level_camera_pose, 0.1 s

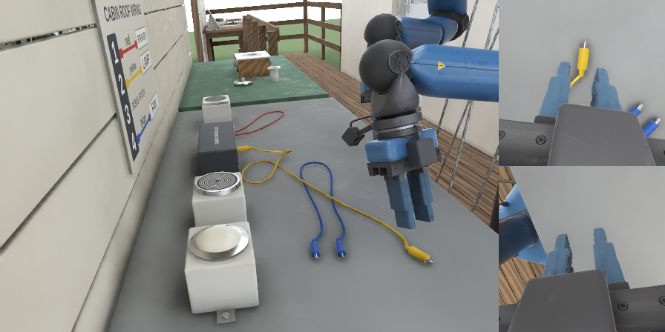R 279 305 818, -2 94 -34, -100 0 6, 26. L 221 319 499, 15 94 -31, -90 0 -44, 27. Base. Camera 383, -3 40 92, 100 8 0
R570576454498594466400500506026 L555580375515594469410500456027 B500500500

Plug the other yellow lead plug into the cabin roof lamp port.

L556583373516594470412500453027
